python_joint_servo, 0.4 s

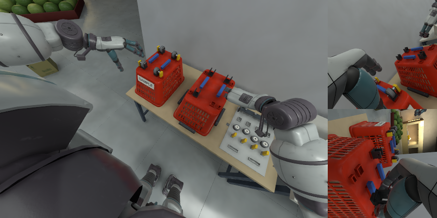R joints 25 42 -23 134 41 -64 -48, 579 -144 337, 71 -11 -70, 15 99 -1, 28, tips 21 34 153, 30 82 155, 6 83 154. L joints 84 105 -89 123 141 -25 -63, 481 430 417, 31 -29 -91, -68 60 -42, 119, tips 21 14 152, 30 -130 154, 6 -130 154. Torso joints 553. Base. Camera 108 31 809, 43 23 -87, 47 -88 0
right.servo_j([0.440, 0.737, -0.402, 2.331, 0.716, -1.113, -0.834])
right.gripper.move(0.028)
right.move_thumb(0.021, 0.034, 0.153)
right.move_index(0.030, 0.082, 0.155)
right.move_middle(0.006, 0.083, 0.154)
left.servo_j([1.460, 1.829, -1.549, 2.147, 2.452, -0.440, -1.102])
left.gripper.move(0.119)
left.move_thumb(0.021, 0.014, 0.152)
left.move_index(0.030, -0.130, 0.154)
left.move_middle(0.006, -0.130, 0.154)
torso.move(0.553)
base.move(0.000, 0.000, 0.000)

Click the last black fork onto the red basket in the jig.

right.servo_j([0.453, 0.621, -0.526, 2.363, 0.546, -1.176, -0.774])
right.gripper.move(0.013)
right.move_thumb(0.023, 0.058, 0.146)
right.move_index(0.030, 0.064, 0.149)
right.move_middle(0.006, 0.075, 0.151)
left.servo_j([1.460, 1.830, -1.549, 2.148, 2.452, -0.438, -1.102])
